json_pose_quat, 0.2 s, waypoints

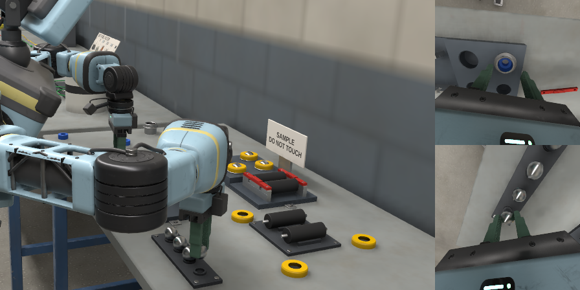R 459 -257 61, -1 -1 -100, 62 79 -1, 29. L 383 289 77, -1 0 -100, -1 100 0, 60. Base. Camera 164 -1235 564, 30 91 -28, 95 -29 6
{"right": {"position": [0.459, -0.257, 0.061], "rotation": [0.006, -0.327, -0.945, 0.005], "gripper": 0.029}, "left": {"position": [0.383, 0.289, 0.077], "rotation": [0.003, 0.003, -1.000, 0.002], "gripper": 0.060}, "base": [0.000, 0.000, 0.000]}

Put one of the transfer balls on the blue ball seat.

{"right": {"position": [0.442, -0.223, 0.098], "rotation": [0.005, -0.326, -0.945, 0.006], "gripper": 0.001}, "left": {"position": [0.401, 0.334, 0.092], "rotation": [0.003, 0.004, -1.000, 0.002], "gripper": 0.064}}
